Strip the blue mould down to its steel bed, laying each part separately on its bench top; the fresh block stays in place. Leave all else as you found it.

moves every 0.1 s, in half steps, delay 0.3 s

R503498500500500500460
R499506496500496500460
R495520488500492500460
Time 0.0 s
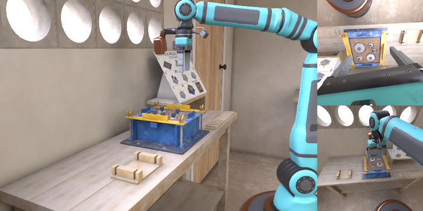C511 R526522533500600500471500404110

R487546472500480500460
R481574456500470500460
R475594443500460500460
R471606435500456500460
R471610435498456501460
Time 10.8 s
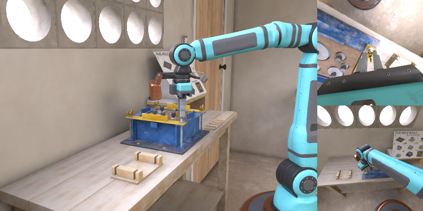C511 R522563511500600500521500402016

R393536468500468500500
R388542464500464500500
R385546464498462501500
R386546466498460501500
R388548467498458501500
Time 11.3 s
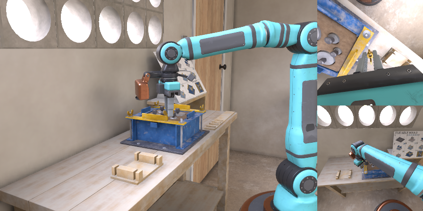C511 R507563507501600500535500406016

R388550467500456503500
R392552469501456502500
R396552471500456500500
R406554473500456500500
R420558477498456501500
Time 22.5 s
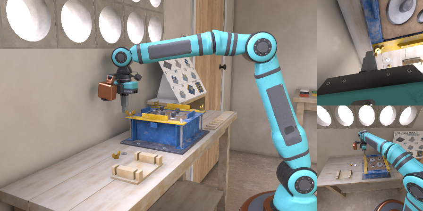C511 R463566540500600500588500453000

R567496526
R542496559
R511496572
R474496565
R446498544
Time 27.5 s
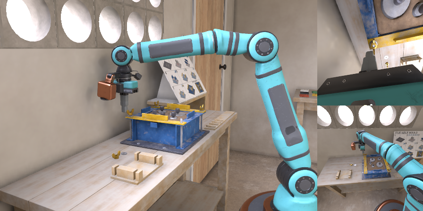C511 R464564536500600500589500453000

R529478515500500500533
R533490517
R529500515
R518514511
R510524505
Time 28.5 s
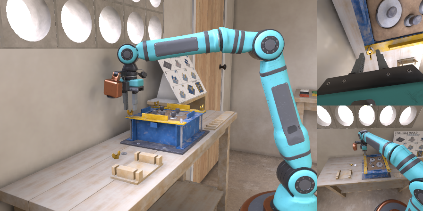C511 R469564539500600500588500453033

hold
hold
hold
R503498500500500500467
hold
hold
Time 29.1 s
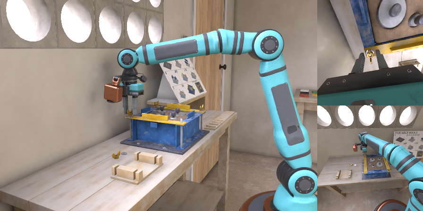C511 R469567539500600500588500453033

hold
R503492500
R503484500
R503474500
R502464499
R495466488
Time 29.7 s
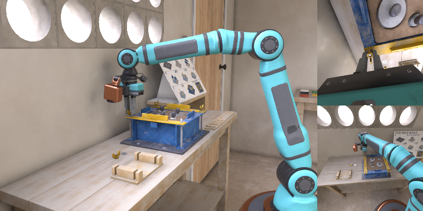C511 R469567539500600500588500453017

R482476470
R464498449
R449520428
R437538414
R434552411
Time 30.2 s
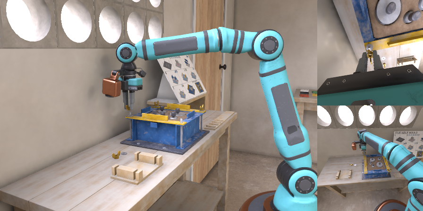C511 R468562536500600500589500453017

R434560411
R436566416
R438570419
R441578422
R448582434
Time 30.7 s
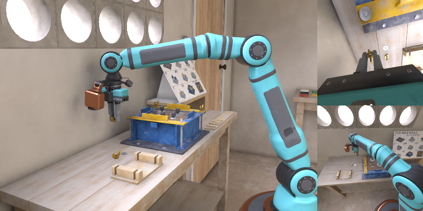C511 R454572518500600501588500453017

R461582449
R477574470
R491558487
R499540496
R503528500
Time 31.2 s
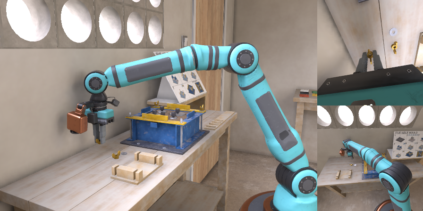C511 R443589503500600500588500453017

R501518502
hold
hold
hold
R503498500500500500516
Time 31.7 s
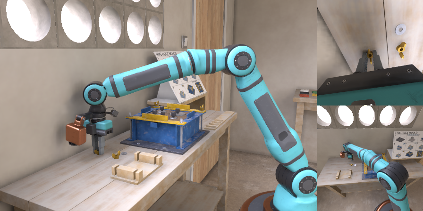C511 R442598502500600500588500453017

hold
hold
hold
R501488502
R501474502
R504452505
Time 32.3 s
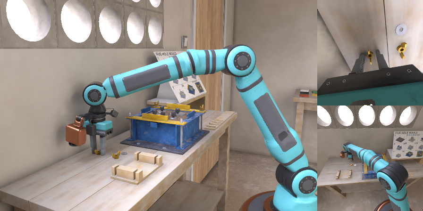C511 R442598502500600500588500453033

R507432508
R518420521
R535416544
R553418565
R565424582
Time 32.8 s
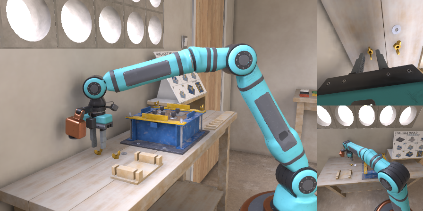C511 R442590503500600500589500453033

R568430589
R571436592
R574444595
R575448597
R570456590
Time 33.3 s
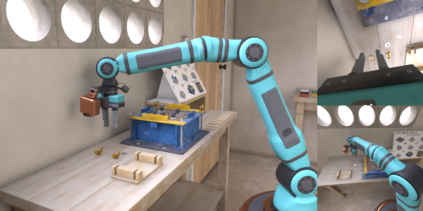C511 R452575515500600500589500453033

R559462575
R543478553
R526500530
R513520515
R505528506
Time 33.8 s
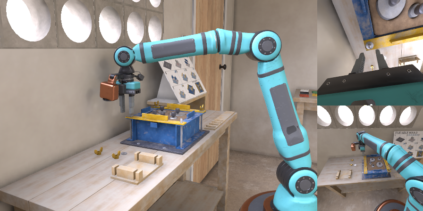C511 R467564536500600500589500454033

R504524502
R503520500
R503512500
hold
hold
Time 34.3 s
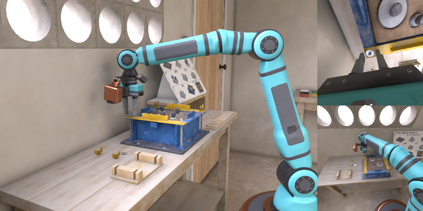C511 R469569539500600500588500453033

hold
R501498502500500500467
hold
hold
hold
hold
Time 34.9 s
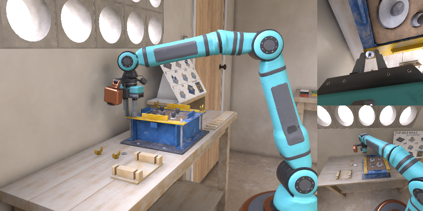C511 R469570539500600500588500453023

hold
R503490500
R503480500
R503464500
R503452500
R500448497
R495454491
R480480477
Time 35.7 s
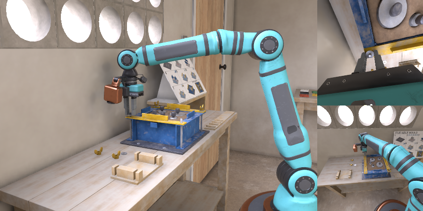C511 R469568539500600500588500453022

R467512462
R452542444
R443562430
R439572426
R439580426
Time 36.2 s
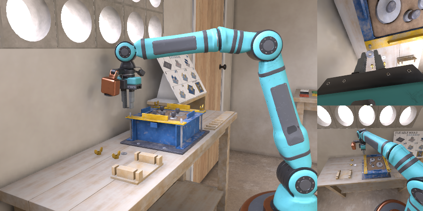C511 R467561536500600500588500453022

R443586430
R449592438
R460594450
R472588464
R485570479
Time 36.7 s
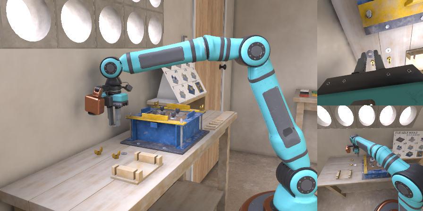C511 R454577520501600500588500453022

R495552491
R500534500
R503522500
R501510502
hold
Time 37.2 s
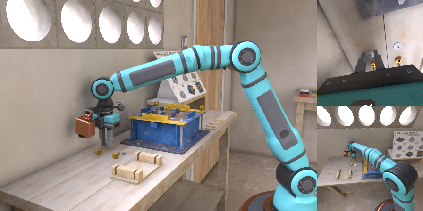C511 R447595512500600500588500453022

hold
R501498502498500501510
hold
hold
hold
